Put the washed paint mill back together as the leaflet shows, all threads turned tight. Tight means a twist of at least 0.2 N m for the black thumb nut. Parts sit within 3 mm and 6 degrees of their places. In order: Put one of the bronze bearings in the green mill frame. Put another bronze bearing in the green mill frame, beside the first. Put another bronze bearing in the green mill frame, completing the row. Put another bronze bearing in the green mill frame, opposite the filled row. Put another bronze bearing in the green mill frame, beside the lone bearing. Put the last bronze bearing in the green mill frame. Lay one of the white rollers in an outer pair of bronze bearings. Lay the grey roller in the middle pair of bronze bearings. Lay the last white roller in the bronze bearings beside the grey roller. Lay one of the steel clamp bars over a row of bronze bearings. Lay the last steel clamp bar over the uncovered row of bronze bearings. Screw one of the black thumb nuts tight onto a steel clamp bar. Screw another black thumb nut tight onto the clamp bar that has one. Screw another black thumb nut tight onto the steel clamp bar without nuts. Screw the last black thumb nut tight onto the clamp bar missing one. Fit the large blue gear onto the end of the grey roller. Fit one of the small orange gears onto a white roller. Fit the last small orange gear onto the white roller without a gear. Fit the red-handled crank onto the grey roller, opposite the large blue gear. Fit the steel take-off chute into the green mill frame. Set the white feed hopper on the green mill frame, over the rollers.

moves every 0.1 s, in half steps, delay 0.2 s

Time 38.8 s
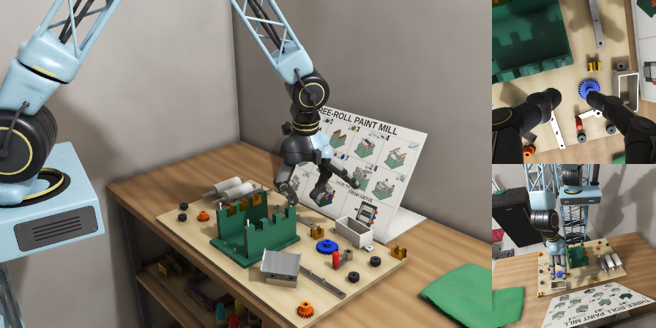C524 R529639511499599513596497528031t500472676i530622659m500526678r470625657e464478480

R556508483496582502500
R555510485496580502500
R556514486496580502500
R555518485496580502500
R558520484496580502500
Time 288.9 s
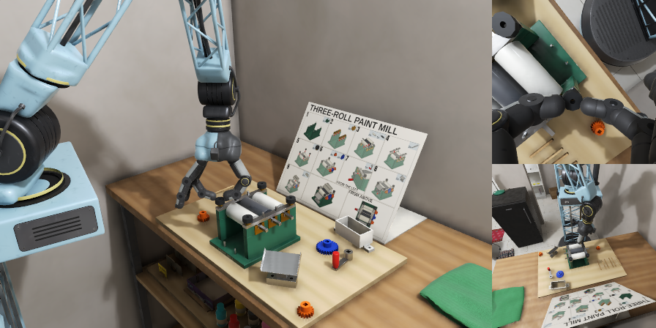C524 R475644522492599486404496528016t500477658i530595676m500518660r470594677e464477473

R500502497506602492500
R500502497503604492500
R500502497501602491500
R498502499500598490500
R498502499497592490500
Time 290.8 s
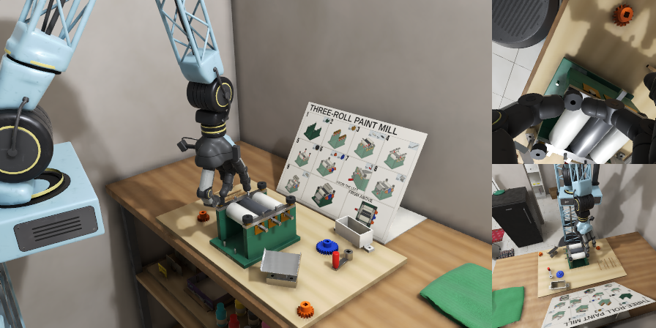C524 R475644522500600500544500590019t500476658i530595676m500519660r470594677e446468490

Rt500498500i500510495r500510495
Ri500520489r500517491
R500500500500496500500t500501500i500520488r500523486
R500500500500482500500i500518488r500519487
R500500497500460500500i500511491
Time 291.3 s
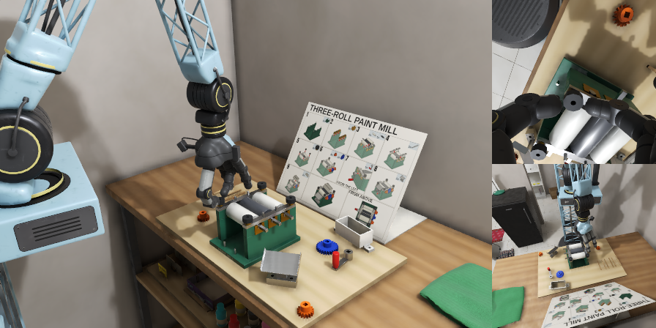C524 R475644522500600500543500590026t500473658i530609669m500523660r470607670e446468490

R500500497503426500500i500507494r500506494
R500500497503400500500i500504497r500504496
R501500498503394500500r500504496
R500500500502396501500i500501499r500505496
R502500501503398502500
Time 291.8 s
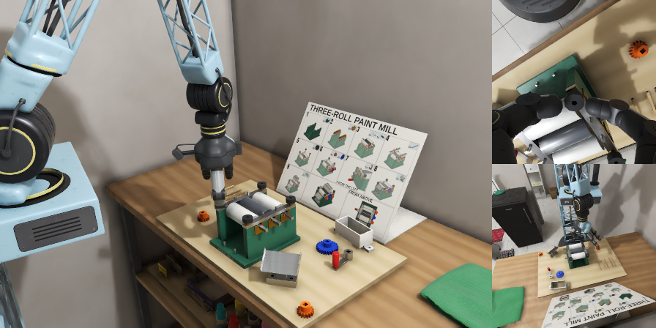C524 R475644522500600501472499596025t500475658i530625657m500523660r470620661e451469481

R500500500503400502500
R503500500503400502500
R502502501500400503500
R502502501500414503500
R500502500500434503500
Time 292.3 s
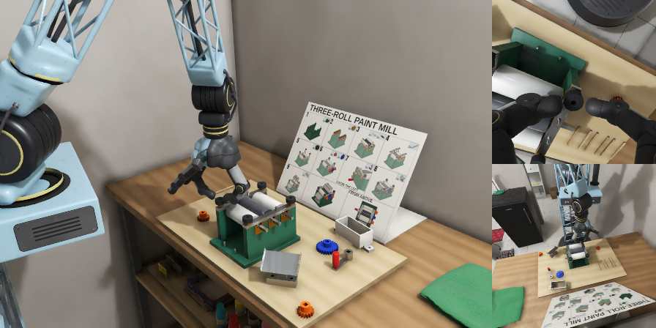C524 R475644522496600501408496540025t500475658i530624657m500523660r470625657e459473469

R498500499502462501500
R500500500500486500500
hold
hold
Rt500501503m500498501r500501499
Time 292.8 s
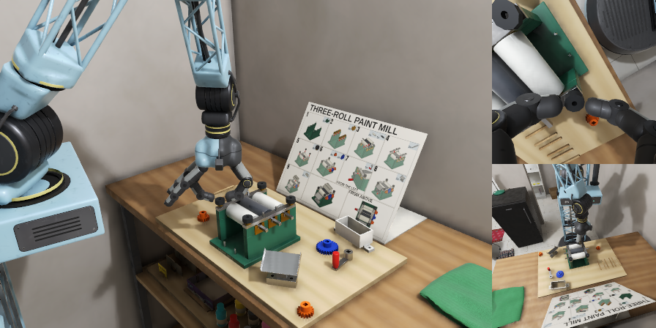C524 R475645522494600499400494498025t500475658i530624657m500523660r470625657e465478462

Rt500502502
Rt500502502
Rt500502502m500498501r500501499
Rt500502502
Rt500502502m500498501
Rt500502502
R500500500t500502502
Rt500502502m500498501
Rt500503501
Rt500504500
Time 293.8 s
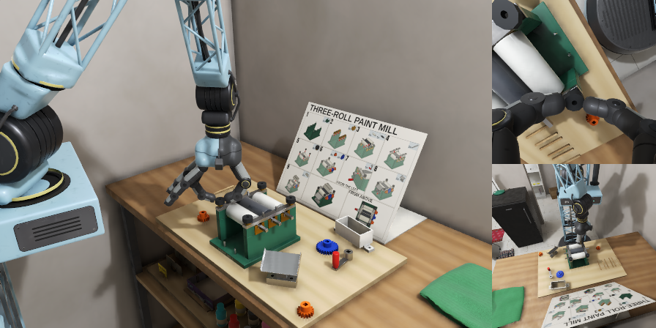C524 R475644522494600500400494499020t500478663i530624657m500521662r470626655e465477462

Rt500505499m500498501
R498502499500502500500
R498502499500516500500
R497504500500534500500
R497504500500564500500
R498504499500590500500
R497504500500604500500
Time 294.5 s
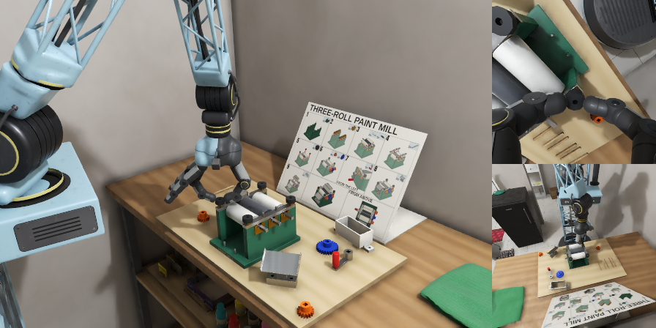C524 R476644522495600501402495518018t500479664i530624657m500521664r470626655e462475465

R497502500500608500500t500501500m500498501
R497502500500610500500t500501499
R497504500500610500500t500500499
R499504502500608500500
R499504502500608500500t500502499m500498501
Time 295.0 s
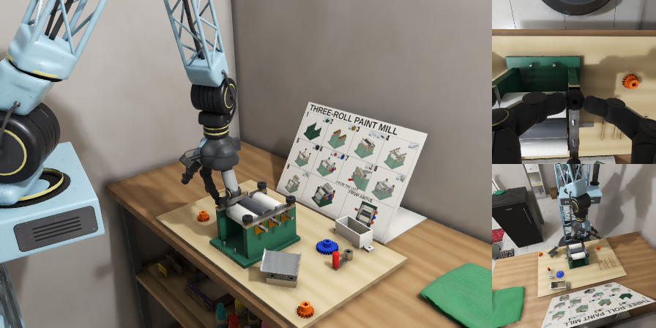C524 R475644522497600505461495592019t500478664i530624657m500521664r470626655e453470477

R499502502498608499500t500504499
R499502502498606499500
R499502502500604500500
R500502500500604500500
R499504502500606500500
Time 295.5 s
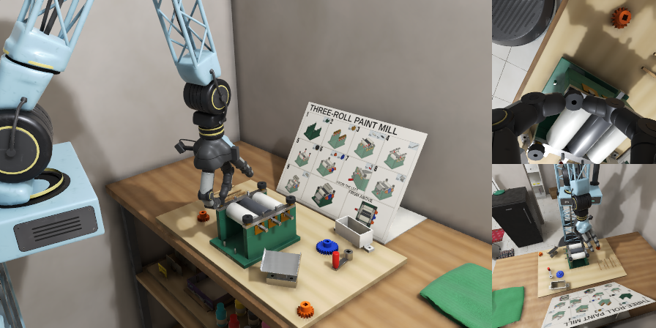C524 R475644522502600504549495587019t500478663i530624657m500521665r470626655e445467489

R500504503498606499500
R502502501497608500500
R500504503499610502500
R502504501500610500500
R502502501498608499500
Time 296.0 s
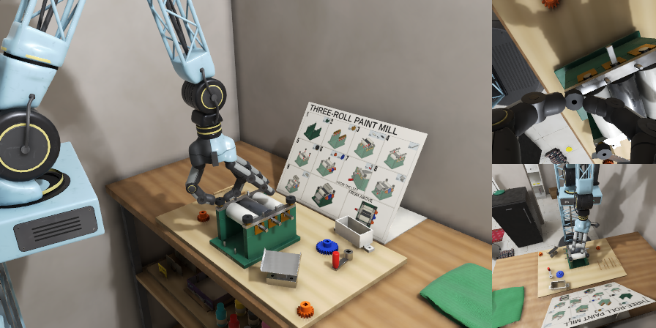C524 R475644522504600500600496506019t500478664i530624657m500521665r470626655e436467502

R502504501498608499500e475512553
R502504501498610499500
R501504498500610500500
R500504500500608500500
R503504500499608502500
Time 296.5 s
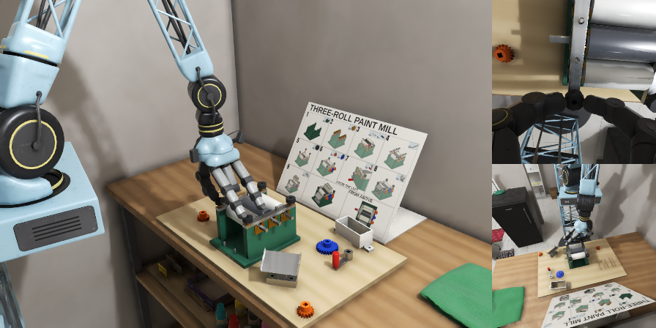C524 R475644522502600496547495412019t500478664i530624657m500521665r470626655e427470518

R501504498499610502500
R501504498498610499500
R501504498498608499500
R500504500500592500500
R500504500500570500500
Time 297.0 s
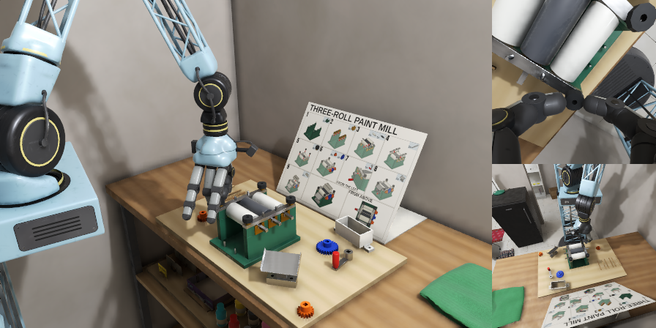C524 R475644522497600495457495410019t500478664i530624657m500521665r470626655e422474528

R498504499500542500500
R498504499500516500500
hold
hold
hold
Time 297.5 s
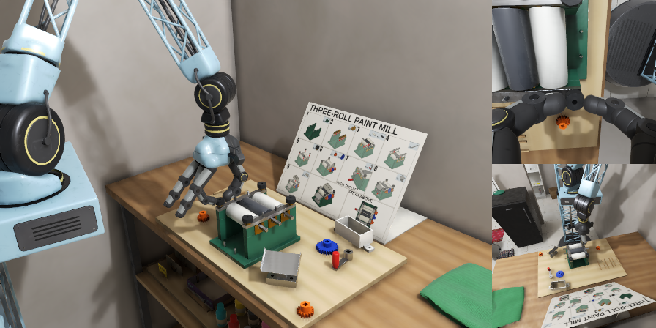C524 R476644522495600497416495445019t500478664i530624657m500521665r470626655e419477534

R498502499t500501500m500499500
Rt500499500m500500501
R498502499500498500500m500501500
R500502500500486500500t500499500
R500502500500466500500t500499500m500502500
R500502500500434500500t500498500m500503500
R500502500500406500500t500494499m500506498
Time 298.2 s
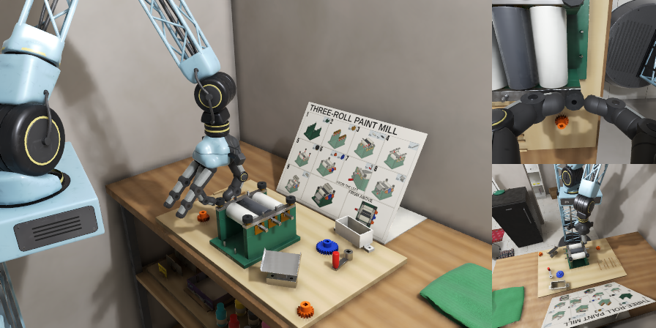C524 R475644522495600497419495442022t500477664i530624657m500522666r470626655e419476533

R498500499500394500500t500493496m500504497r500499501
R498498499500392500500t500497495m500500496
R497500500500392500500t500501496m500498497
R499500502500394500500m500497498r500499501
R500500500500394500500t500502499
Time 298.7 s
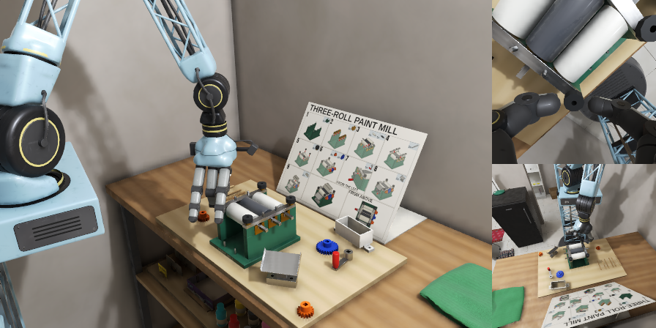C524 R475645522499600495490494401032t500471660i530624657m500527663r470626656e424472525

R500498500500394500500
R500500500500394500500m500499499
R500500500502394501500
R500500497502394501500
R500498497500394500500
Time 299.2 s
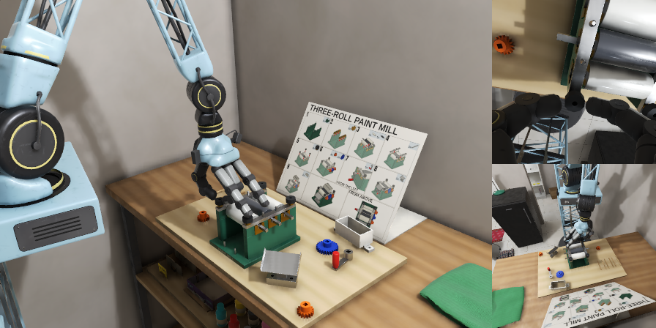C524 R475645522504600496580494440027t500473658i530624657m500524661r470625657e430469513

R498498499500392500500
R500500500502392501500
R502500497502394501500
R502500497500394500500
R500500500499394502500
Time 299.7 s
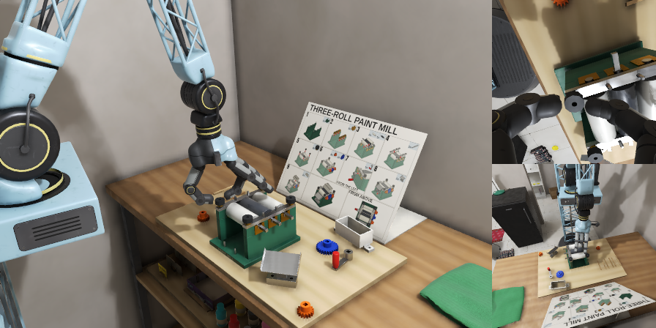C524 R475645522505600501592495539026t500474658i530624657m500523660r470625657e439467499

R500500500500394503500
R501500498502394501500
R501500498502394501500
R500502500500394500500
R503502500500394500500
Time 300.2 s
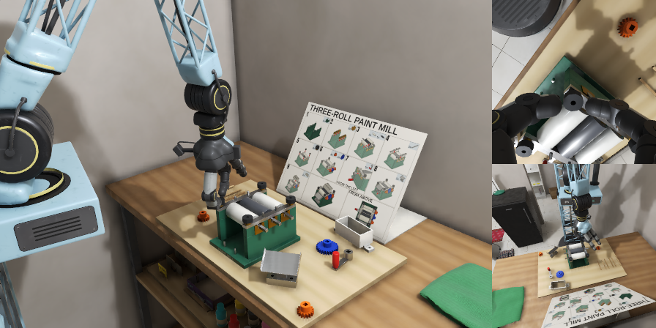C524 R475645522501600505515495599026t500474658i530624657m500523660r470625657e448468485

R501500498499394502500
R500500500500394503500e545524439
R502500501502396501500
R502502501500400500500
R499502502500418500500
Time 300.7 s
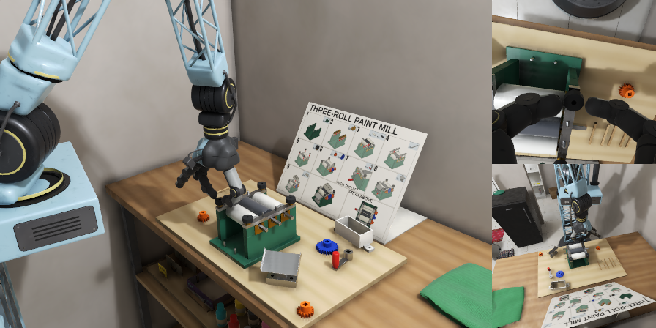C524 R475645522496600503423495564026t500474658i530624657m500523660r470625657e459473470

R499500502500438500500
R501500498500466500500
R500500500
hold
hold
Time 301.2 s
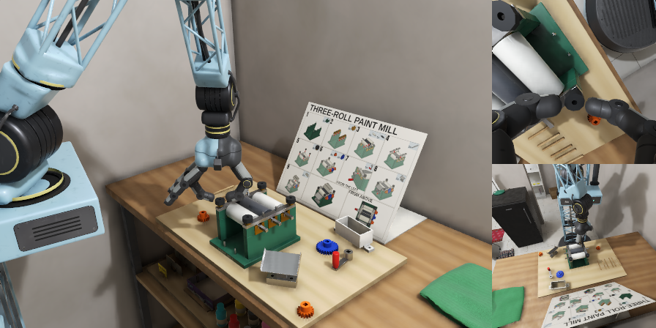C524 R476645522495600499400495500026t500474658i530624657m500523660r470625657e465478462

Rt500502502m500498501r500501499
hold
Rt500502502
Rt500502502m500498501r500501499
Rt500502502
Rt500502502m500498501
Rt500503501
Rt500503501
Rt500503501m500498501
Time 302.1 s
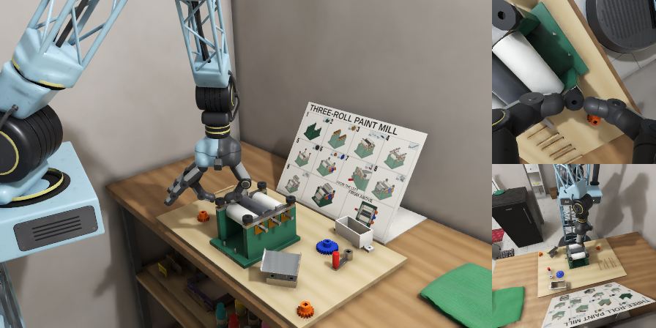C524 R476645522495600499400495501020t500478663i530624657m500521663r470626655e465477463

Rt500503501
Rt500504500
Rt500505499m500498501
R498502499500502500500
R498502499500514500500
R498504499500534500500
R498504499500564500500
R496502499500590500500
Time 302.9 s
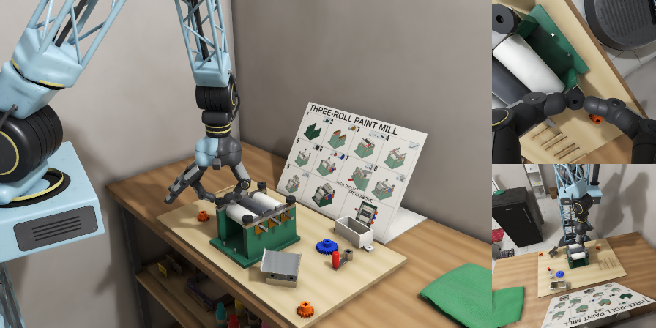C524 R476644522495600500401495509019t500479664i530624657m500521664r470626655e465477463

R496504499500602500500
R497504500500608500500
R497502500500610500500t500501500
R497502500500608500500t500502499
R497504500500608500500t500502499
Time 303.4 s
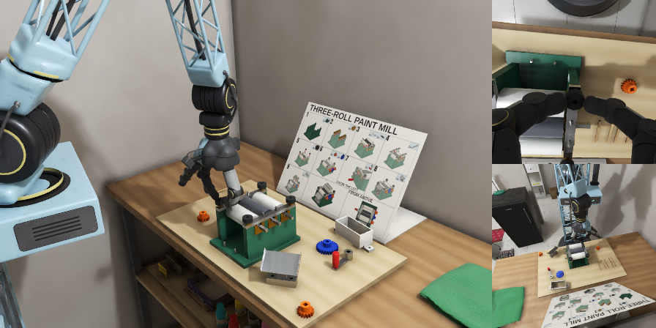C524 R476644522497600504453495588019t500479664i530624657m500521664r470626655e455471475

R496504502500608500500
R498502503498608499500t500503499
R499502502498608499500t500504498
R498502503500608500500
R500502503500608500500
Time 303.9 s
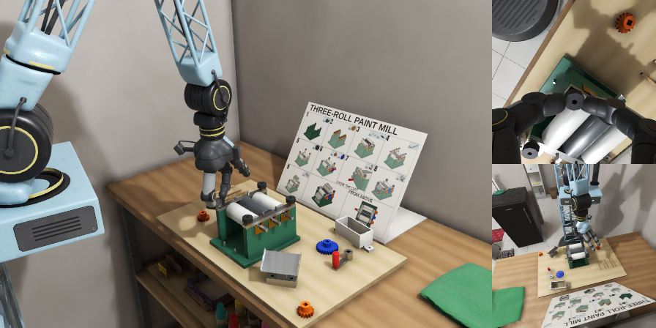C524 R475645521502600504551495586019t500478663i530624657m500521664r470626655e445467489

R500502503498608499500
R499502504498608499500
R499502504498608499500
R500502503500608500500
R500502503500608500500
